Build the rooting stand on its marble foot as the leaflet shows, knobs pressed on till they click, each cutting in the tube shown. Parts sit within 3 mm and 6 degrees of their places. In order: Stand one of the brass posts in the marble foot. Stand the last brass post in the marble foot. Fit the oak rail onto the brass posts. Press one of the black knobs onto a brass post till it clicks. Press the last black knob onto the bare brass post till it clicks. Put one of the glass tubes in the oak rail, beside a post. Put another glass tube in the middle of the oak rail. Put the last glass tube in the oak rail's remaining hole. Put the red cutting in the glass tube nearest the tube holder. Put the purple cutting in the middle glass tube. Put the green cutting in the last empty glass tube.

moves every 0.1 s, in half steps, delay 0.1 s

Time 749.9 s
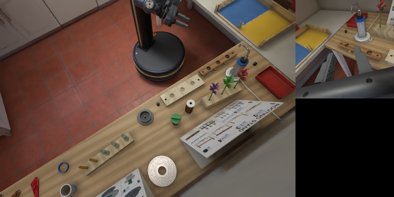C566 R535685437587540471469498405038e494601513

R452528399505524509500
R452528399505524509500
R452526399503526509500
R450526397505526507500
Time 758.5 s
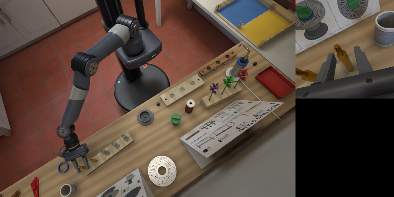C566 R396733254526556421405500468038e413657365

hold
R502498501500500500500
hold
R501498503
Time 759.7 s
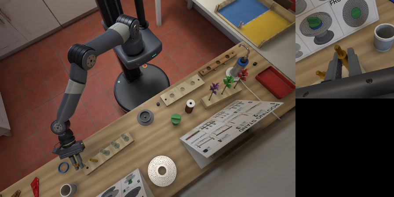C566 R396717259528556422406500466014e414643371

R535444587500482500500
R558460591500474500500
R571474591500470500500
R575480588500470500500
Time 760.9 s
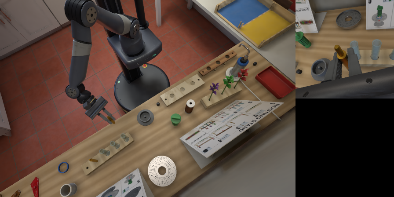C566 R442704314568555452442500418014e428609394

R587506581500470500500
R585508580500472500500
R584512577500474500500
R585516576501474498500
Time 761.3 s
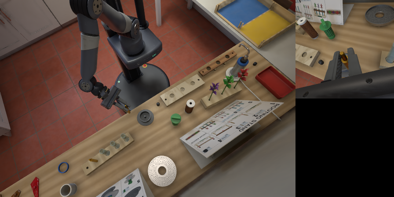C566 R461706331576556466460499408000e435605397

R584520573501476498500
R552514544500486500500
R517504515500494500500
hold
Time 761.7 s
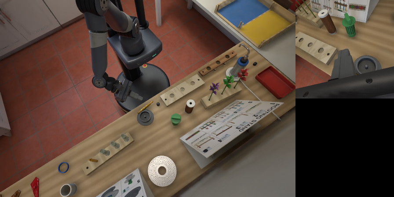C566 R472709341580555476471500404000e439604397

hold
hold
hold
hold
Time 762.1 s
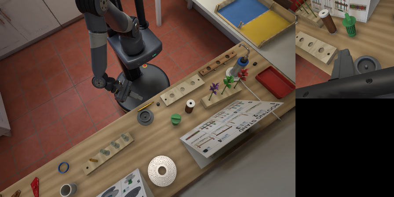C566 R472709341580555476471500404000e439604397

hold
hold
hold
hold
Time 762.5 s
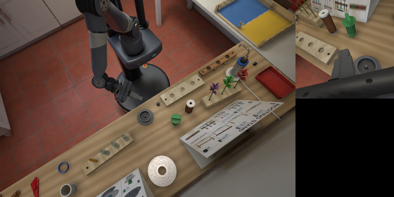C566 R472709341580555476471500404000e439604397

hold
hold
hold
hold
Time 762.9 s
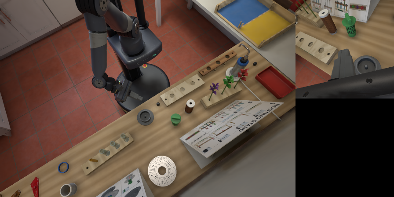C566 R472709341580555476471500404000e439604397

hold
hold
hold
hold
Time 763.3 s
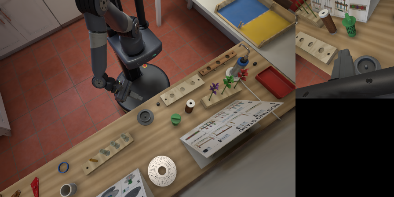C566 R472709341580555476471500404000e439604397

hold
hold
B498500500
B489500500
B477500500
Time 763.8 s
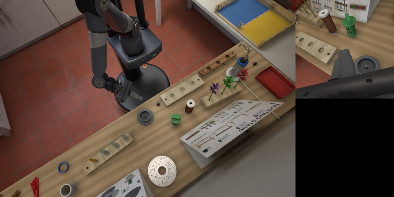C566 R472709341580555476471500404000e438604399

B464500501
B454500501
B446500501
B440500500
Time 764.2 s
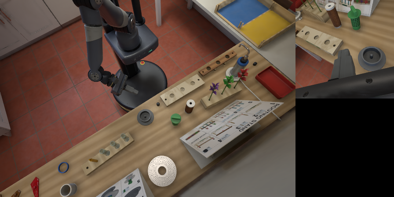C566 R463709356580555476471500404000e427604415

B438500501
B438500501
B442501501
B447501500
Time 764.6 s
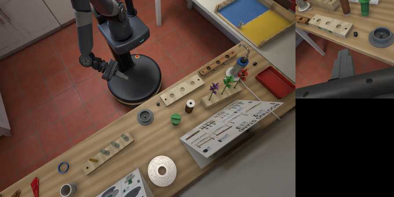C566 R447709378580555476471500404000e412604437

B456500500
B466500501
B478500501
B490500500
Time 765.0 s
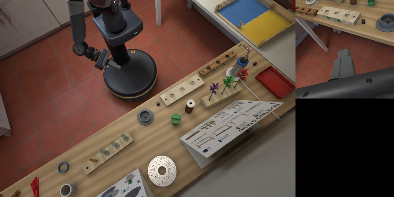C566 R438709393580555476472500404000e403604450

hold
hold
hold
hold
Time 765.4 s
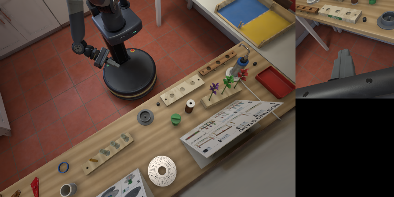C566 R437709394580555476472500404000e403604450

hold
R500502500
R500508500e500508500
R500514500e501516503
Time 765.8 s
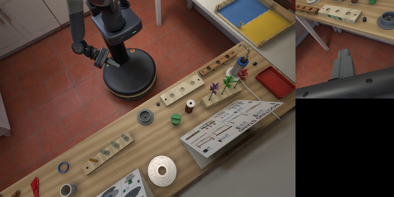C566 R437710394580555476472500404000e403605450

R499520502e501522503
R501526503e500528500
R501534503e500534500
R500540500e500540500
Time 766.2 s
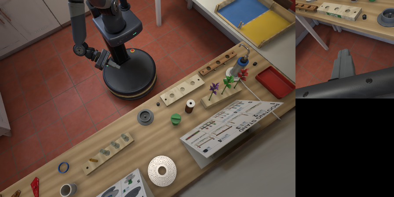C566 R437715394580555476472500404000e403611450

R500542500e499544497
R500548500e498546495
R500548500e498546495
R500546500e499544497
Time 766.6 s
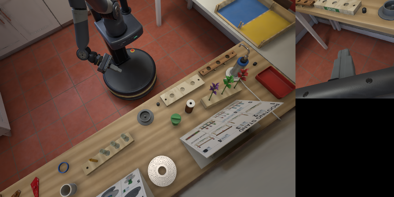C566 R437725394580555476472500404000e403621449

R499540502e500542500
R499538502e501540503
R500542500e500542500
R500544500e501542498
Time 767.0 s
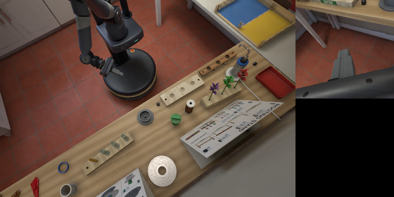C566 R437735394580555476472500404000e403630449

R500540500e500540500
R499538502e500540500
R501538503e500540500
R502538501e502538501
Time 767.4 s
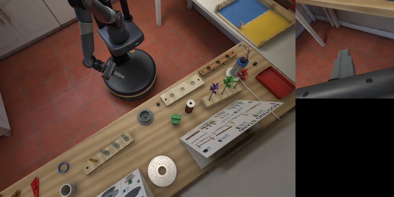C566 R437744394580555476472500404000e403639449

R500536500e501538503
R500540500e500540500
R499540502e500540500
R499540502e500540500
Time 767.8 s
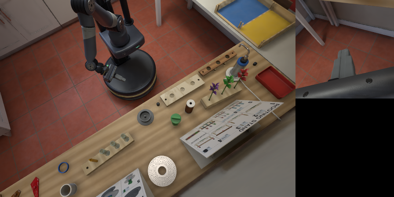C566 R437753394580555476472500404000e403648449

R500538500e500538500
R500538500e500540500
R500538500e502540501
R500538500e501540503
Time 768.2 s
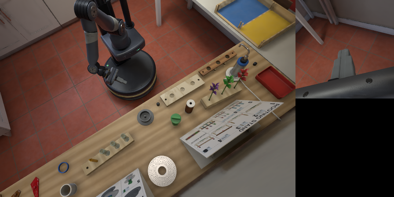C566 R437762394580555476472500404000e403657449

R500540500e500542500
R499540502e500540500
R499538502e500538500
R502538501e500538500
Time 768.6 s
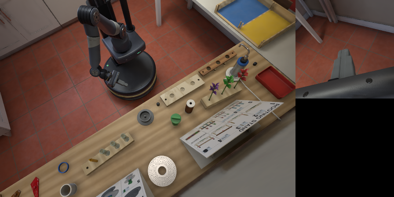C566 R437771394580555476472500404000e403666449

R502540501e501540498
R500540500e500540500
R500540500e500540500
R499540502e500540500
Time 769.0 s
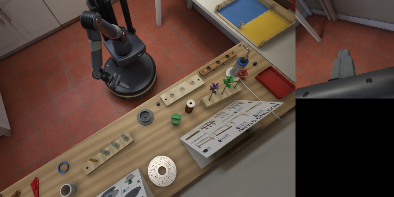C566 R437779394580555476472500404000e403675449

R499538502e501538503
R500538500e500540500
R500540500e500540500
R500540500e500542500
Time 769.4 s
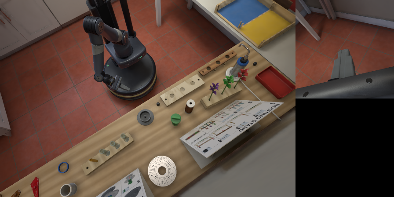C566 R437788394580555476472500404000e403683449

R500540500e500540500
R500538500e500540500
R499538502e500538500
R499538502e499538502
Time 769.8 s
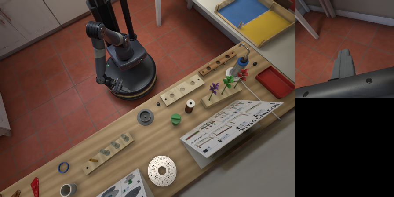C566 R437797394580555476472500404000e403692449

R500538500e502540501
R500536500e501538503
R502532501e502536505
R502526501e503532508
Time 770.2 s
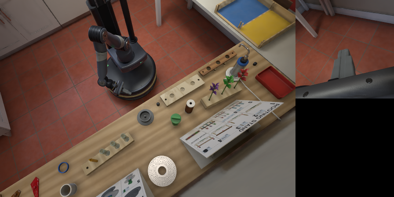C566 R437805394580555476472500404000e403701449

R500518500e502522505
R499512502e499512502
R499506502
hold
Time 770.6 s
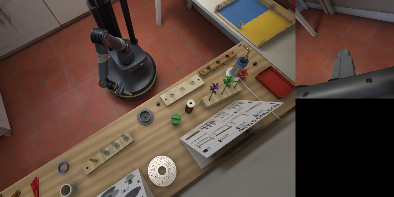C566 R437809394580555476472500404000e403704450

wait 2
R500502500
R500512500e500512500
R500526500e502528501
R500540500e500540500
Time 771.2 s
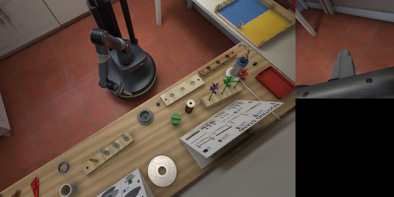C566 R437811394580555476472500404000e403707450

R500548500e498546495
R500550500e497546492
R500544500e499542497
R500542500e500542500
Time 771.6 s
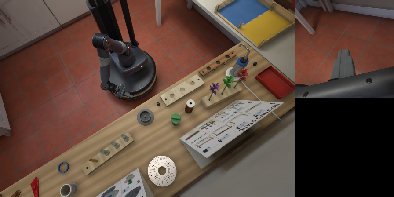C566 R437822394580555476472500404000e403717449

R499540502e501542503
R499540502e500542500
R500540500e500540500
R502532501e502536505
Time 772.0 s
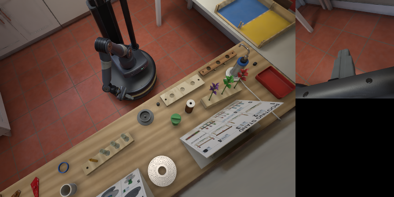C566 R437831394580555476472500404000e403726449

R502518501e504524511
R500504500
hold
hold
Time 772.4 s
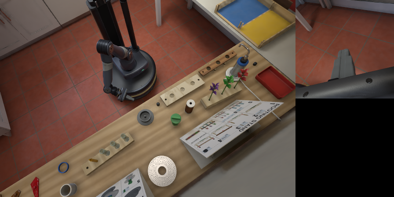C566 R437834394580555476472500404000e403729450

hold
R500504500500500500540
R502516501497494501540
R503530499496488504540
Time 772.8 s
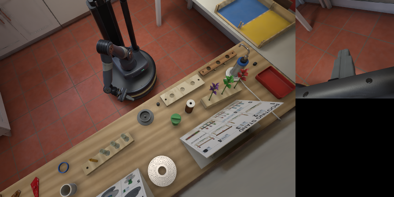C566 R437836394580555477473499404007e403730449

R503548499491480509537
R504560497487474509500
R504562497484470510500
R502556496481470511500
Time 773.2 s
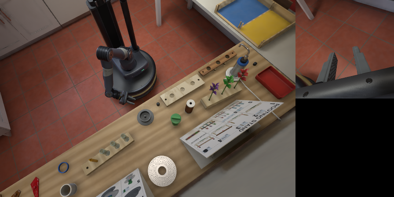C566 R438846394580558486489491401038e402735442

R502550496482472509500
R501546498482472509500
R503542499480472508500
R502536496479472507500
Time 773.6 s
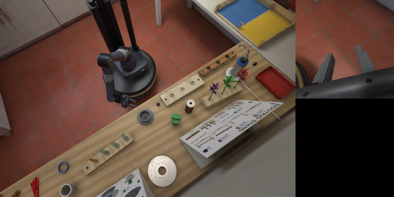C566 R439858393577563496515475404044e402744431

R501534498481472506500
R501534498481472506500
R501530498481474506500
R501528498481474506500
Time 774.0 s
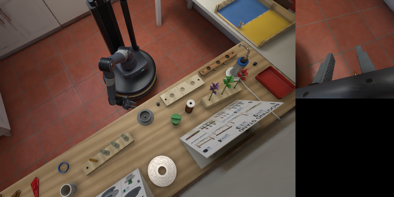C566 R439866392575567502536463414044e403750427

R500526496482474504500
R499526497482476504500
R499524497482476504500
R501524498482474504500
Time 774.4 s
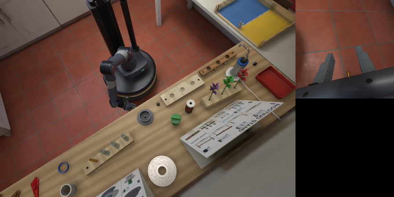C566 R439872392571570507553454429044e404754423

R501522498483476503500
R499520497483476503500
R497520496483476503500
R497520496485478504500
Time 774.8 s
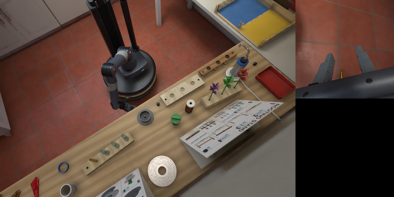C566 R439876391568573511566447447044e405757421

R499520497485478504500
R500518496486476502500
R500516496486476502500
R499518497486478502500
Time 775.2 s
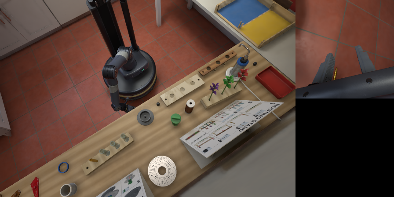C566 R439881390564575515575443465044e406760419

R497518496484478501500
R497516496486478502500
R499516497486478502500
R498516495486476502500
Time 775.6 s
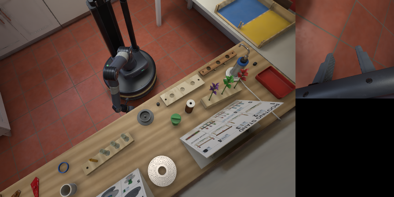C566 R438885389560578517580441485044e407763417

R498516495486476502500
R498518495486476502500
R498518495487478500500
R498516495487478500500
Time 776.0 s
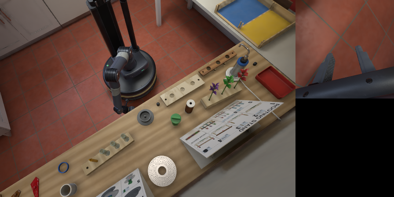C566 R438889388556580519581442506044e409766415

R496516494486476502500
R496516494486476502500
R498516495487476500500
R499518493487476500500
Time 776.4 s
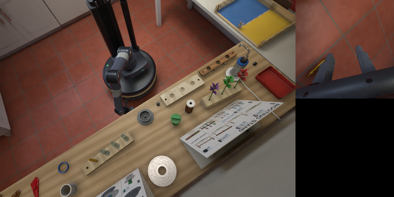C566 R437892386552583521578444527044e410769414

R497518492487474500500
R496518494487474500500
R496518491487474500500
R496518491487474500500
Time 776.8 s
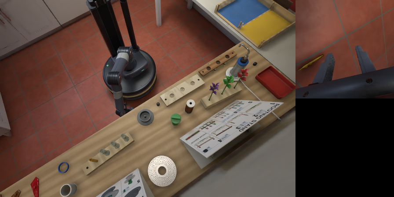C566 R437897385548585523571447547044e411772412

R497520492486472502500
R498520490484472501500
R497520487485472499500
R495522488487470500500
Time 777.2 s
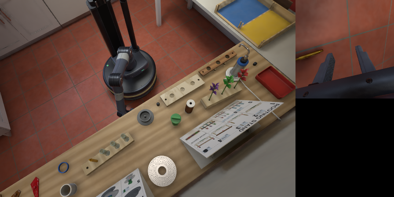C566 R436901382543587523558454567044e413776411

R496522489487470500500
R495522488487470500500
R496524487487468500500
R496526485485468499500
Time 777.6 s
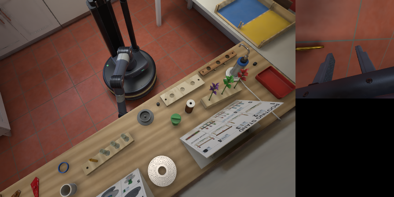C566 R435907380537590524540461583044e415781409

R496526485485468499500
R495526484486468502500
R496528482486466502500
R496528480487466500500
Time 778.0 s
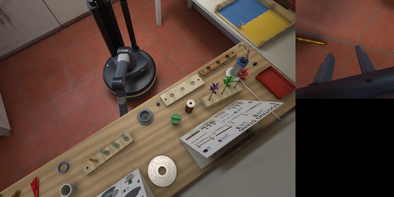C566 R434912376532592523520470593044e416785408

R494530481487468500500
R495530479485466499500
R496532478487466500500
R496532478486466502500
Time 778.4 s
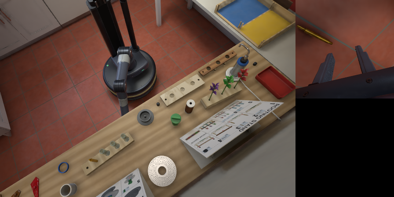C566 R433920371526594520492481598044e418794406

R495534475486464502500
R496536473486464502500
R494538472486466502500
R495536470486466502500
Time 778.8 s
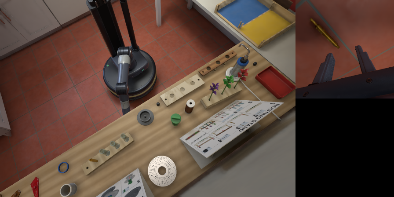C566 R432928366519597516466491594044e419803406

R496536469486468502500
R496536471486470502500
R497528479488478501500
R499516484493486501500
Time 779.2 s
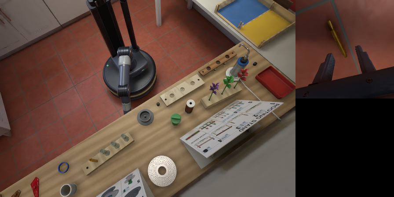C566 R431936360515598512447498585044e420810406

R500506491496492500500
hold
hold
hold
